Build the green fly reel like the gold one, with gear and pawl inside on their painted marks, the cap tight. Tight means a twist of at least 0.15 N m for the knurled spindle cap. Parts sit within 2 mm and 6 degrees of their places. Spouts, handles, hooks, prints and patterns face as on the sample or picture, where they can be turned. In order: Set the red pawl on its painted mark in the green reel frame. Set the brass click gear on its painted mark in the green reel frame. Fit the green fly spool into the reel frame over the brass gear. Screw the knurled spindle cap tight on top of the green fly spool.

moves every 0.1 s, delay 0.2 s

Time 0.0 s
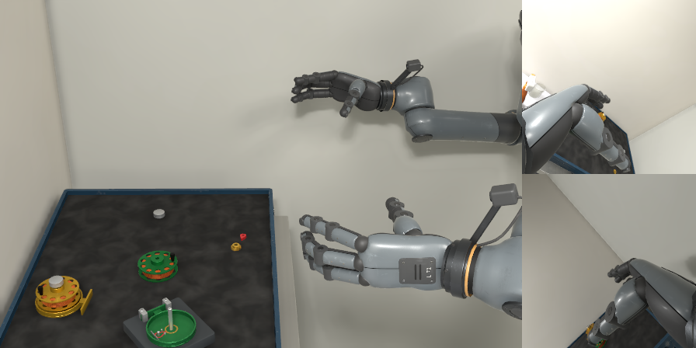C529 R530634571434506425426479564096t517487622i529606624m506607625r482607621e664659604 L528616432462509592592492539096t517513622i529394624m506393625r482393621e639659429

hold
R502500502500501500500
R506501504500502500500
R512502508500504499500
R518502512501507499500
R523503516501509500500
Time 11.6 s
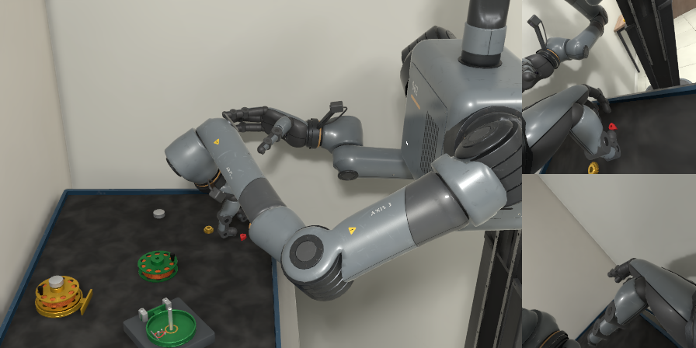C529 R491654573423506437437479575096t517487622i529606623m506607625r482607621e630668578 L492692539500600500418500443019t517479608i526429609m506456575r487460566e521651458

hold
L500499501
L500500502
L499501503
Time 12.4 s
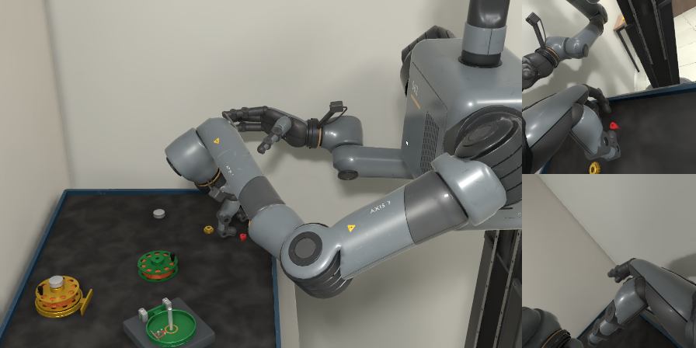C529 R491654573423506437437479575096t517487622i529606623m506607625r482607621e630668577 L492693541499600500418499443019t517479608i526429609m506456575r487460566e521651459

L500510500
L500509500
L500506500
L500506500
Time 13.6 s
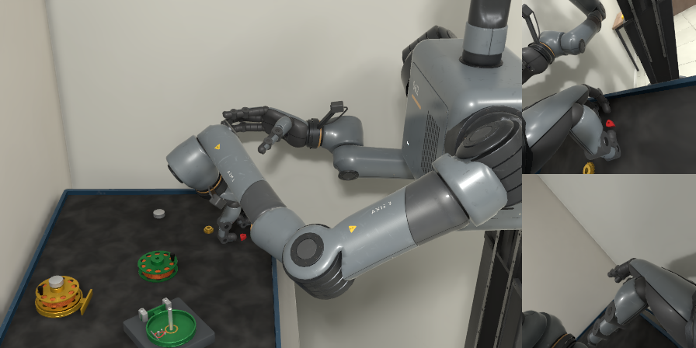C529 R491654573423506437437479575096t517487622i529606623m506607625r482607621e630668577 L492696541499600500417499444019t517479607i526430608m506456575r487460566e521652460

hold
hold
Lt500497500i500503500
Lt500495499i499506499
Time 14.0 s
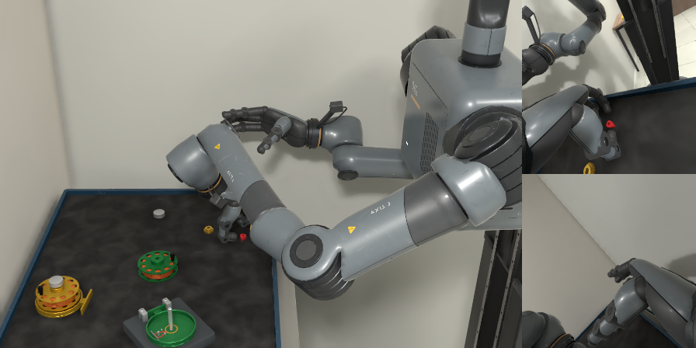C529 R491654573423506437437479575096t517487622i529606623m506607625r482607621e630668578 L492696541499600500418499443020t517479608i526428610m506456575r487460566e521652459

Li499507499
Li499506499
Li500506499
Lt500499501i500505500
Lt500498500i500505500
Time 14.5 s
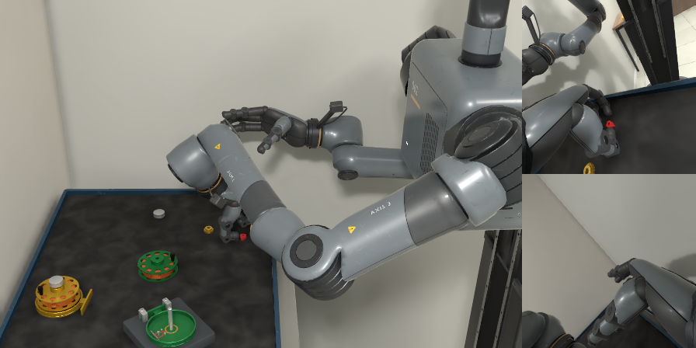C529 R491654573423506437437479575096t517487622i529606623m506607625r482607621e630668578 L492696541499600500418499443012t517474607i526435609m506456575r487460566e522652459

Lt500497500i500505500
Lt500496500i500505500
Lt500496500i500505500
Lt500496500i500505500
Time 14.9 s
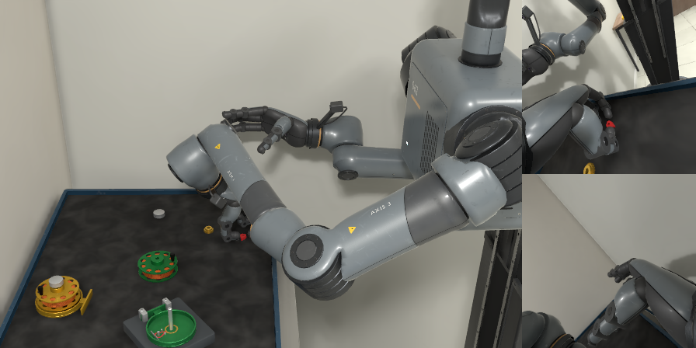C529 R491654573423506437437479575096t517487622i529606623m506607625r482607621e630668578 L492696541499600500418499443006t517472608i525441609m506456575r487460566e522652459

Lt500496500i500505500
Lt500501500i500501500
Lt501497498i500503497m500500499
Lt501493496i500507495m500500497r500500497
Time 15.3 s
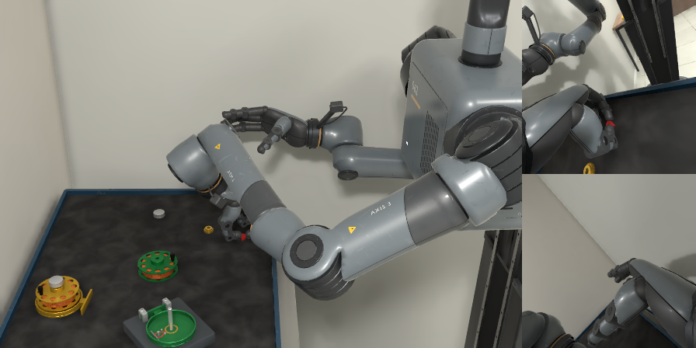C529 R491654573423506437437479575096t517487622i529606623m506607625r482607621e630668578 L492696541499600500418499443001t517468608i525446610m506456575r487460566e522652459

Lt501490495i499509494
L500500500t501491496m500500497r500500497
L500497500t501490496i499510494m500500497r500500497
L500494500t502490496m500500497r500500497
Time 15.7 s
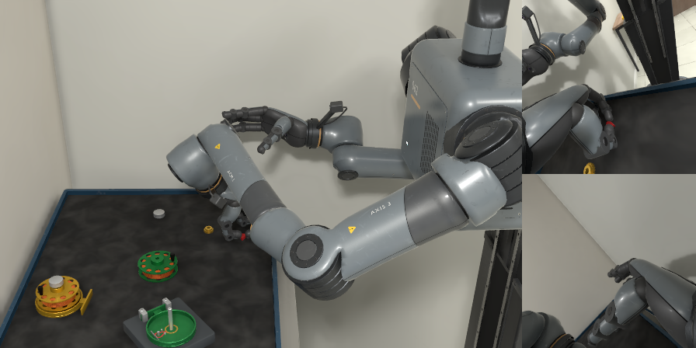C529 R491654573423506437437479575096t517487622i529606623m506607625r482607621e630668578 L492696541499600500418499443000t517468607i525447609m506456572r487460564e522652459

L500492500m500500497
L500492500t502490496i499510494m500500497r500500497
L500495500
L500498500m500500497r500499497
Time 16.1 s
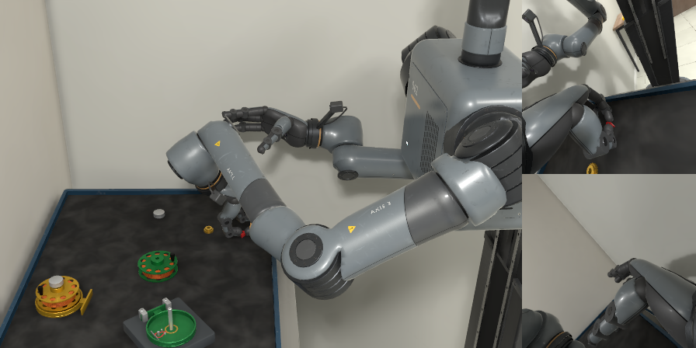C529 R491654573423506437437479575096t517487622i529606623m506607625r482607621e630668578 L492694541499600500418499443000t516467607i524448609m506456569r487460561e521651459

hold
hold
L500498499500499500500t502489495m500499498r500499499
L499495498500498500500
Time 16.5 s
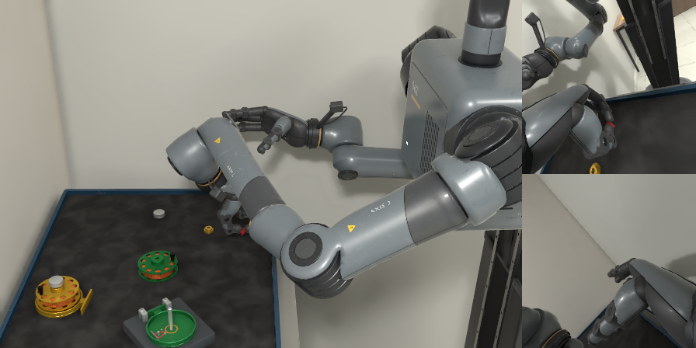C529 R491654573423506437437479575096t517487622i529606623m506607625r482607621e630668578 L492692541499600500418499443000t516468608i524448609m506456566r487459558e521651459

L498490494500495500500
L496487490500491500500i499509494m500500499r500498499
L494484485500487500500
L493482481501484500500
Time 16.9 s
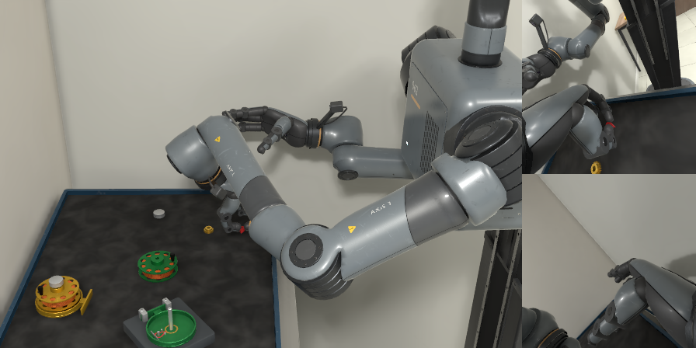C529 R491654574423506437437479575096t517487622i529606623m506607625r482607621e630668578 L492690540499600500420499440000t516468608i524448609m506455564r487458557e521651457

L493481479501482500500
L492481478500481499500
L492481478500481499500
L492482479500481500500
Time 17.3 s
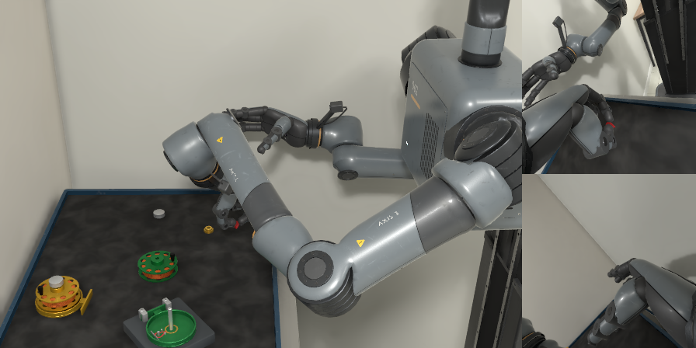C529 R491654573423506436437479575096t517487622i529606623m506607625r482607621e630668578 L489682532499600500435500424000t516467608i524448609m506455563r486457556e523652448

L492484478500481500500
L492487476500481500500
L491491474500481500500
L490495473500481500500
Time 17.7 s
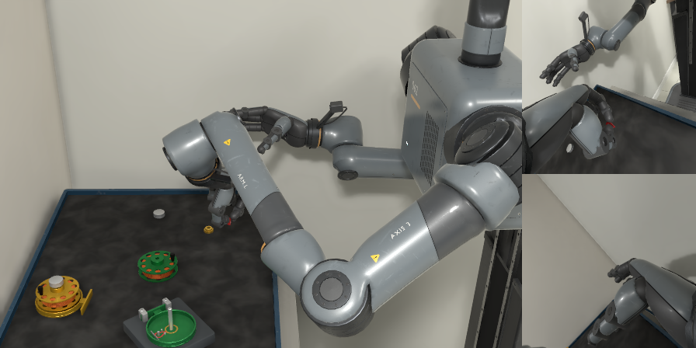C529 R491654573423506436437479575096t517487622i529606623m506607625r482607621e630668578 L485675523500600500460500408000t516467608i524448609m506455563r486457556e527652438

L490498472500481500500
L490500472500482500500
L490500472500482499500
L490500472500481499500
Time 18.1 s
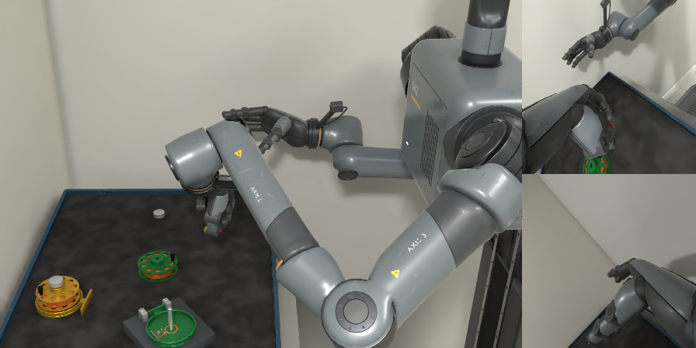C529 R491654573423506436437479575096t517487622i529606623m506607625r482607621e630668578 L480672510499600500491500400000t516467608i524448609m506455563r486457556e535653426

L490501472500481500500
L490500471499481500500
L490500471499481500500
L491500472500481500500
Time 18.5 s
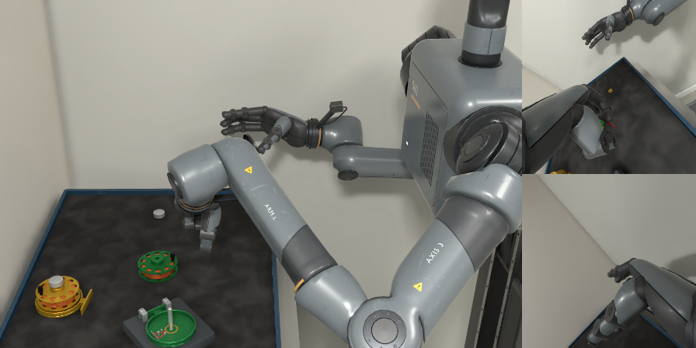C529 R491654573423506436437479575096t517487622i529606623m506607625r482607621e630668578 L477672499500600500516500401000t516467608i524448609m506455563r486457556e541654420

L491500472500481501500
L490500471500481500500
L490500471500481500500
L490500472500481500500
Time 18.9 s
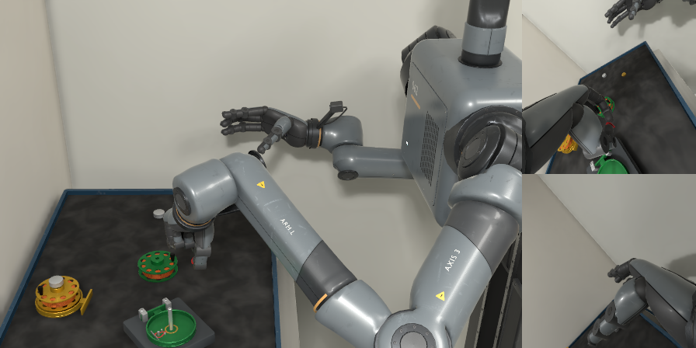C529 R491654573423506436437479575096t517487622i529606623m506607625r482607621e630668578 L473672487500600500543500410000t516467608i524448609m506455563r486457556e548654415

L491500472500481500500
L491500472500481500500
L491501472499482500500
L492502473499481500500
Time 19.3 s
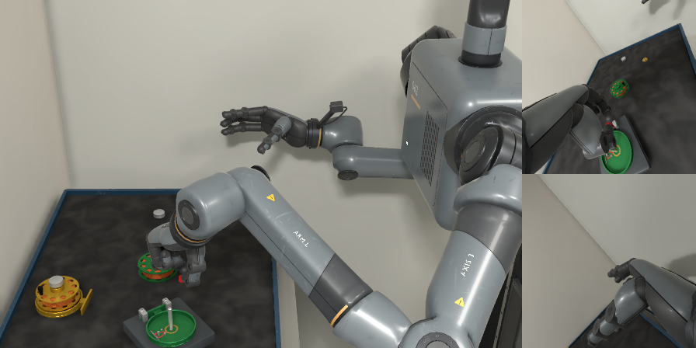C529 R491654573423506436437479575096t517487622i529606623m506607625r482607621e630668578 L468672474500600501567500426000t516467608i524448609m506455563r486457556e554654411

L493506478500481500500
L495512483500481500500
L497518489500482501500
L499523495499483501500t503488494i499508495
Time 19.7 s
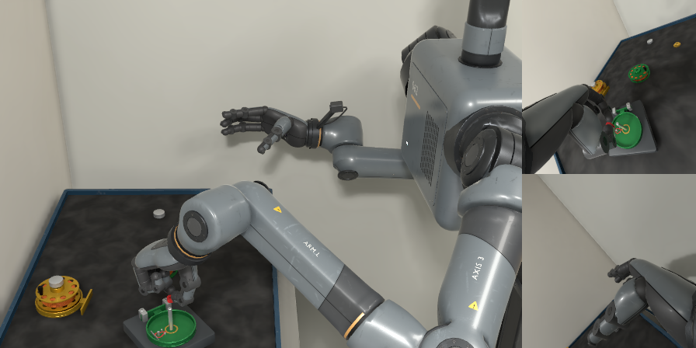C529 R491654573423506437437479575096t517487622i529606623m506607625r482607621e630668578 L465673463500600500585500447000t516467608i524448609m506455563r486457556e558655409

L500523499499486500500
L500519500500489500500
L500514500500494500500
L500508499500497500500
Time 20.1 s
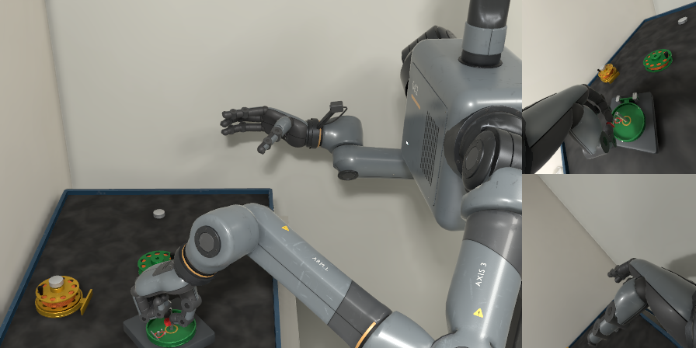C529 R491654573423506437437479575096t517487622i529606623m506607625r482607621e630668578 L464683460500600500596500472000t516467608i524448609m506455563r486457556e563660411

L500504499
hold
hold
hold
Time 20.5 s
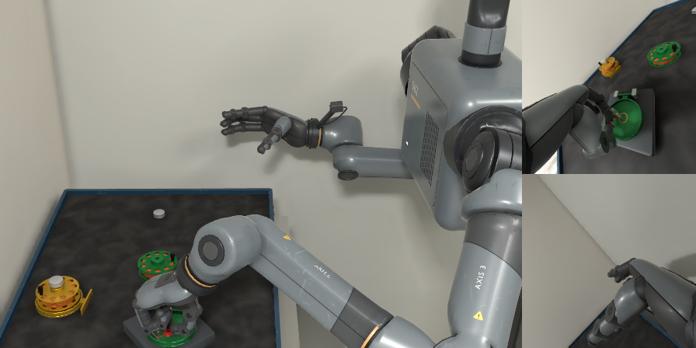C529 R491654573423506437437479575096t517487622i529606623m506607625r482607621e630668578 L464686460500600500597500476000t516467608i524448609m506455563r486457556e564661412

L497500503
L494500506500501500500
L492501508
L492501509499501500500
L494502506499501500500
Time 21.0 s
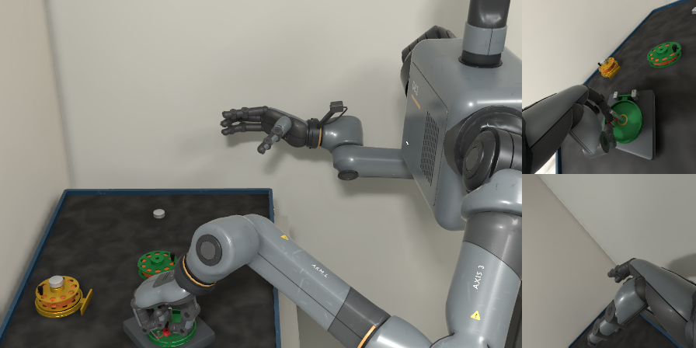C529 R491654573423506437437479575096t517487622i529606623m506607625r482607621e630668578 L463686461500600500597500476000t516467608i524448609m506455563r486457556e562661413

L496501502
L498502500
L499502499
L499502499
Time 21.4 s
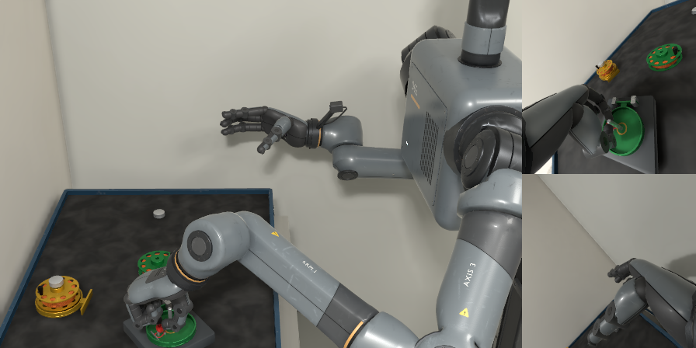C529 R491654574423506437437479575096t517487622i529606623m506607625r482607621e630668577 L460687463500600499597500474000t516467608i524448609m506455563r486457556e559661414

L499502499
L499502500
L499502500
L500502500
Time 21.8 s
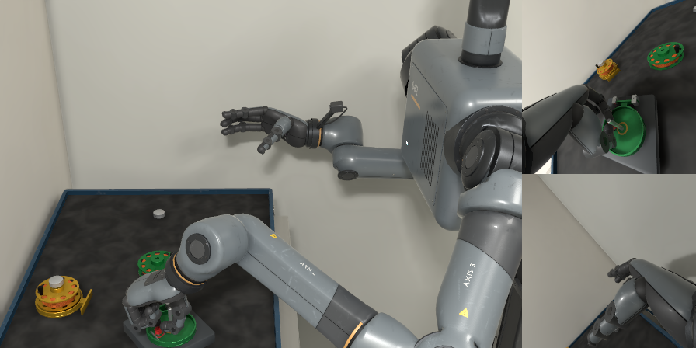C529 R491654573423506437437479575096t517487622i529606623m506607625r482607621e630668577 L459688463500600499597500475000t516467608i524448609m506455563r486457556e559662414

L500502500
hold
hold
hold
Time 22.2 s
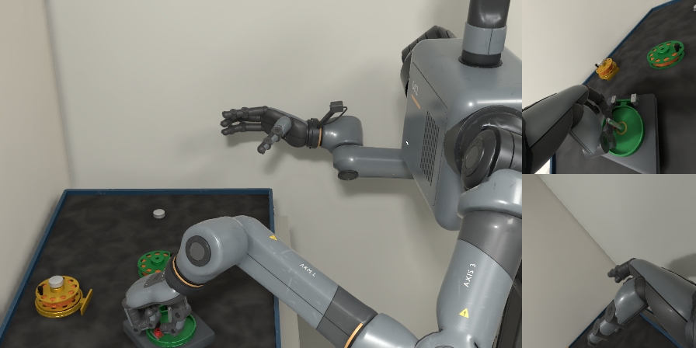C529 R491654573423506437437479575096t517487622i529606623m506607625r482607621e630668578 L459689463500600499597500474000t516467608i524448609m506455563r486457556e559662415

Lt502494497i500505497
Lt500501500i500501500
Li500499500
Lt500502500i500498500
Lt500503500i500497500
L500499500t500506500i501491500m500501504r500501503
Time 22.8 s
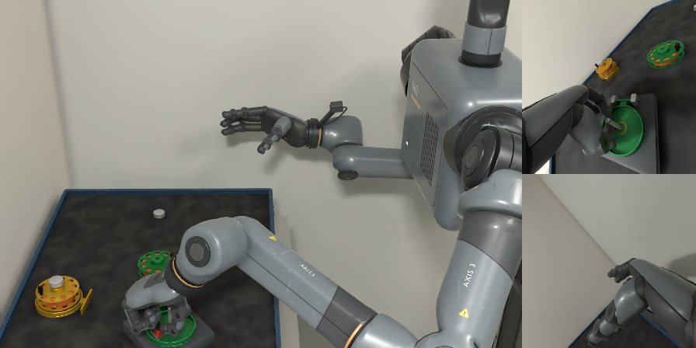C529 R491654573423506437437479575096t517487622i529606623m506607625r482607621e630668578 L459689463500600499597500474000t516468608i524448610m506455563r486457556e559662415

L500496500500502500500t501503500m500502507r500503506
L500492500500504500500t501500500m500501508r500503507
L500490501500509500500t500497500m500500506r500502507
L500489501501514500500t500497500m500499505
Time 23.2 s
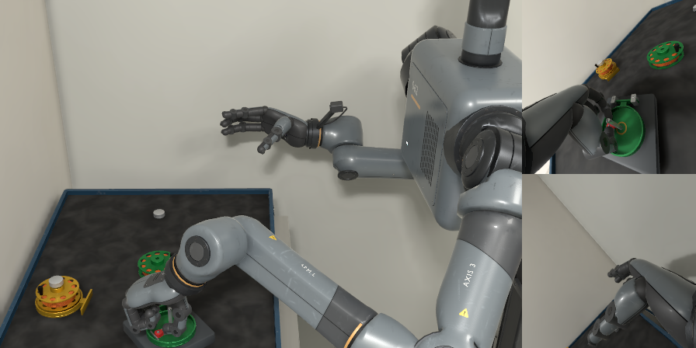C529 R491654573423506437437479575096t517487622i529606623m506607625r482607621e630668578 L459688463500600499596500473007t517472608i525441609m506456567r487458559e559661414

L499489500501517500500r500500503
L499490500500517500500
L500492500500514500500m500500501r500500501
L500494501500510500500
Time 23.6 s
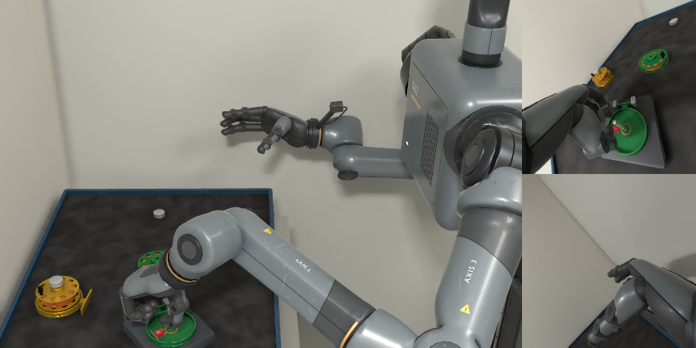C529 R491654573423506437437479575096t517487622i529606623m506607625r482607621e630668578 L459684463500600500588500453005t517469608i525438609m506456574r487460566e557657411

L500497501500505500500
hold
hold
hold
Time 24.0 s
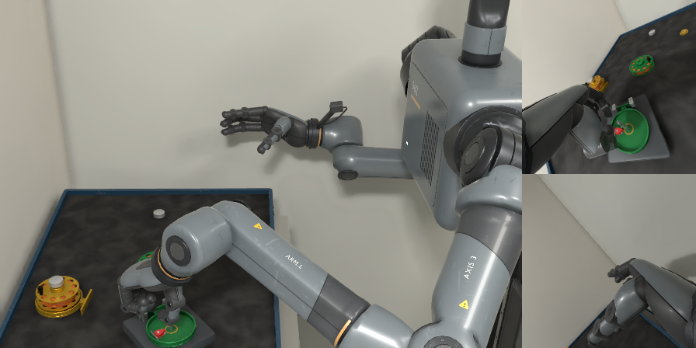C529 R491654573423506437437479575096t517487622i529606623m506607625r482607621e630668577 L459682464500600500582500443004t517469608i525438609m506456575r487460566e556655411

L500497500
L501493501500501500500t500503500i500497500
L503488506500503500500t500508501i501493500
L506485513500505500500
L510485523500507500500t500505500
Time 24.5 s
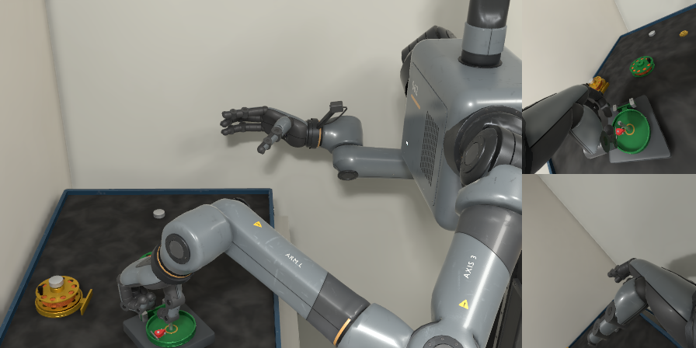C529 R491654573423506437437479575096t517487622i529606623m506607625r482607621e630668578 L459680464500600500582500442005t517469608i525438609m506456575r487460566e555655410

L515488533500508500500
L519493542500509500500
L521497547500510499500
L522500549500511499500
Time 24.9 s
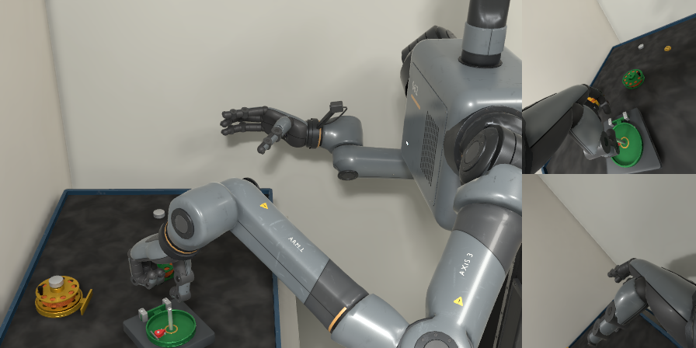C529 R491654573423506437437479575096t517487622i529606623m506607625r482607621e630668577 L463674473500600500576500435015t517476608i526432609m506456575r487460566e553654411

L522500550500511500500
L523501550500510500500
L523500550500510500500
L522500549500510500500
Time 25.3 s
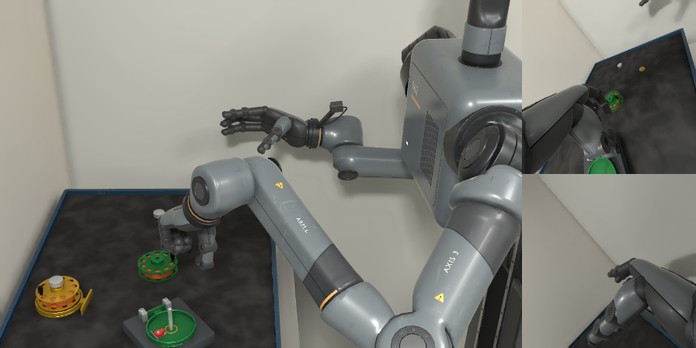C529 R491654573423506437437479575096t517487622i529606623m506607625r482607621e630668577 L473674494500600499565500424015t517476608i526431609m506456575r487460566e548656417

L522501549501510500500
L522504548501510500500
L521508547500510500500
L520515545500510499500
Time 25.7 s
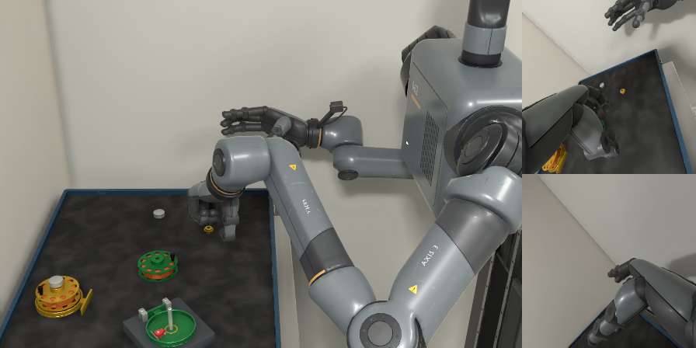C529 R491654573423506437437479575096t517487622i529606623m506607625r482607621e630668577 L482674515500600499553500415015t517476608i526431609m506456575r487460566e541658425

L519521543500510499500
L518526540501510500500
L517528536501509501500
L514526529501507500500
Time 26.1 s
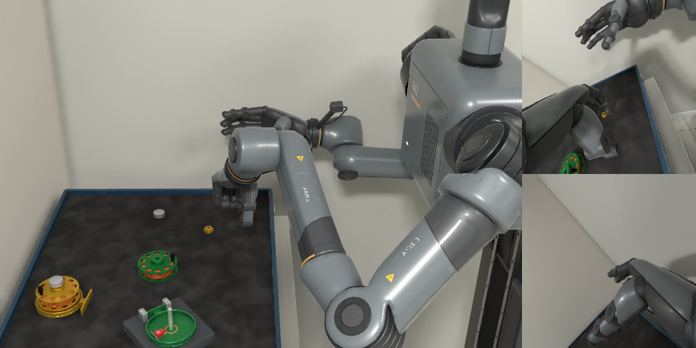C529 R491654573423506437437479575096t517487622i529606623m506607625r482607621e630668577 L491680535501600499539499408015t517476608i526431609m506456575r487460566e535661436

L510521522500505500500
L506514513500503500500
L503508505501502500500
L501503501
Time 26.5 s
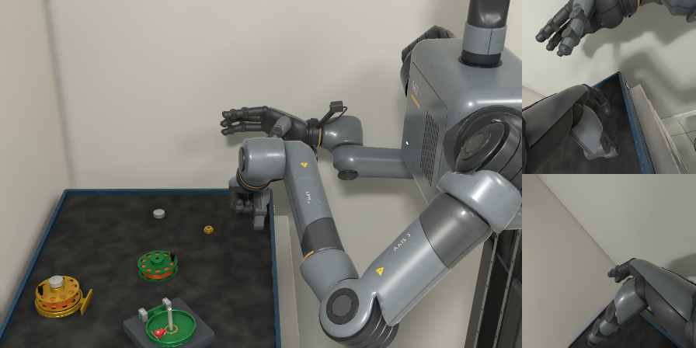C529 R491654573423506437437479575096t517487622i529606623m506607625r482607621e630668577 L497691549500600499528499404015t517476608i526431609m506456575r487460566e535664445

hold
L500500500
hold
hold
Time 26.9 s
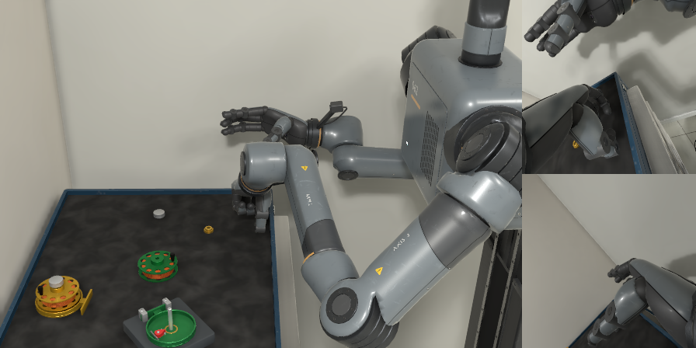C529 R491654573423506437437479575096t517487622i529606623m506607625r482607621e630668578 L498693549500600500527500404015t517476608i526431609m506456575r487460566e535665445

L499498500500499500500
L496495499500498500500
L490492498500495500500
L482490497500492500500
L473491497500488500500
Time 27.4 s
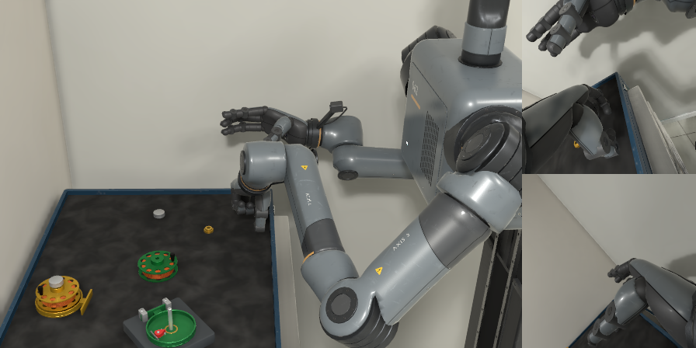C529 R491654573423506437437479575096t517487622i529606623m506607625r482607621e630668578 L497692549500600500529500404015t517476608i526431609m506456575r487460566e535665445

L467494496500484500500
L464499495500482500500
L465504495500483500500
L471507496500486501500
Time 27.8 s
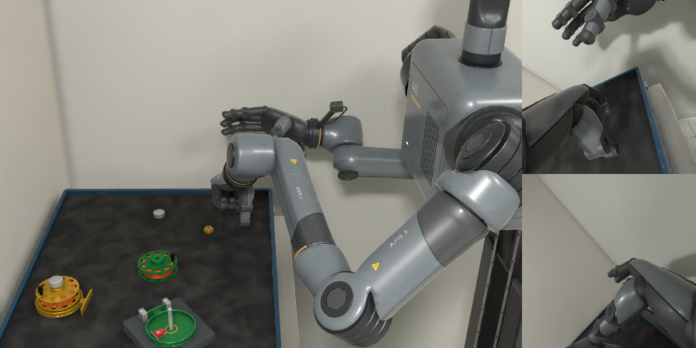C529 R491654573423506437437479575096t517487622i529606623m506607625r482607621e630668577 L486688548500600500545500411015t517476608i526431609m506456575r487460566e533663447

L479509497500490501500
L489508498500494501500
L495505499
L499503500
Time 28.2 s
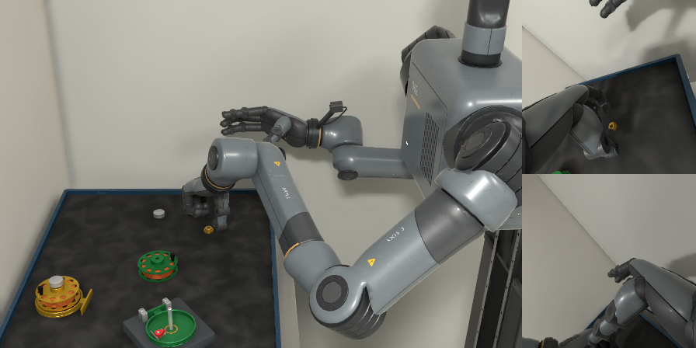C529 R491654573423506437437479575096t517487622i529606623m506607625r482607621e630668577 L474691546501600500562500422015t517476608i526431609m506456575r487460566e532663451

L500501500500500500500
hold
hold
L500503500
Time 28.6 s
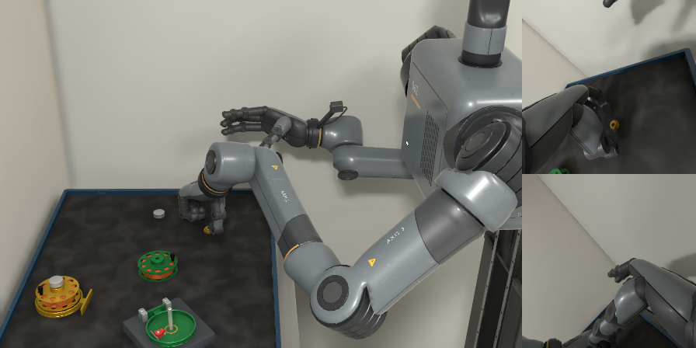C529 R491654573423506437437479575096t517487622i529606623m506607625r482607621e630668577 L473693546500600500564500423015t517476608i526431609m506456575r487460566e532664451

L501506500
L501507500
L500506500
L500504500
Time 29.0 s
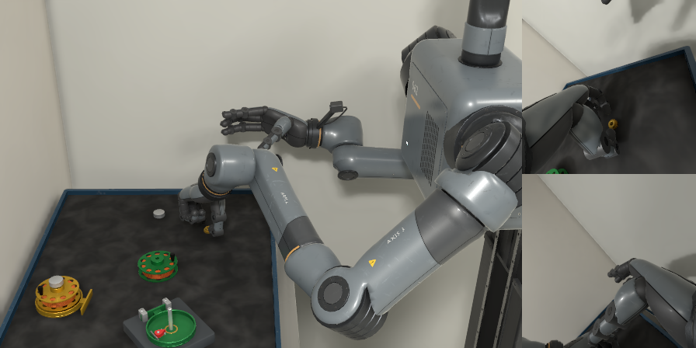C529 R491654573423506437437479575096t517487622i529606623m506607625r482607621e630668578 L473694546500600500564500423015t517476608i526431609m506456575r487460566e533664451

hold
hold
Lt500497500i499504500
Lt500495500i499506500
hold
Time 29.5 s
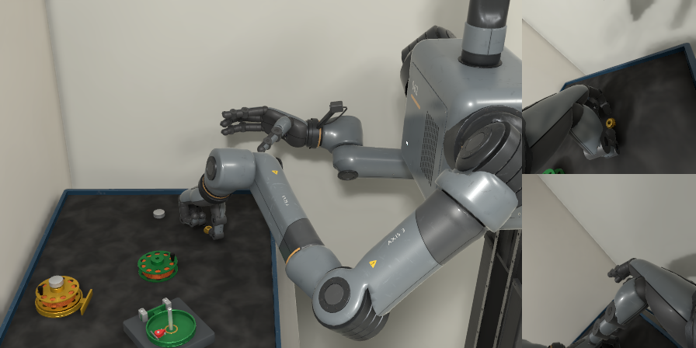C529 R491654573423506437437479575096t517487622i529606623m506607625r482607621e630668578 L473696546500600500564500423015t517476608i526431609m506456575r487460566e533664451

Li499506500
Lt500498500i499506500
Li499506500
Lt500498500i499506499
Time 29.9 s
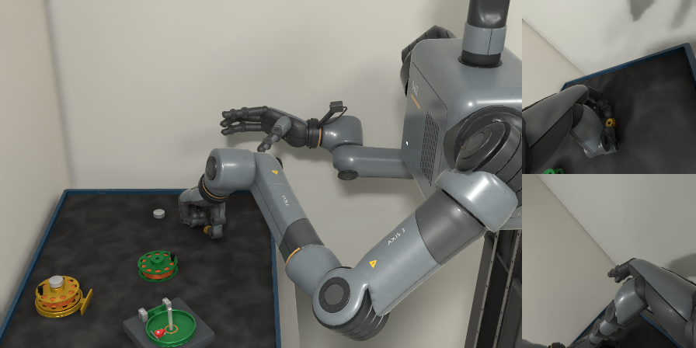C529 R491654573423506437437479575096t517487622i529606623m506607625r482607621e630668578 L473696546500600500564500423006t517471608i525440610m506456575r487460566e533664451

Lt501500499i500502498
Lt501497498i500503497m500500498r500500499
L500497500t501496498i500505498m500500497r500500498
L500494500t501495498r500500497
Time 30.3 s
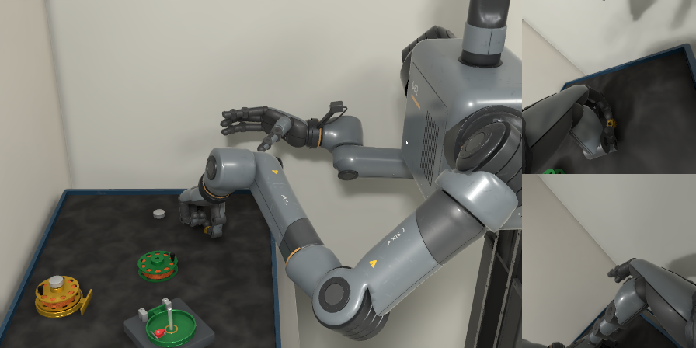C529 R491654573423506437437479575096t517487622i529606623m506607625r482607621e630668578 L473695546500600500564500423005t517471608i525443609m506456575r487460566e533664451

L500492500t500494498i499506498m500500497r500500497
L500492500t501493498i500507497m500500497r500500497
L500494500i500508496m500500497
Lt501492497r500499498
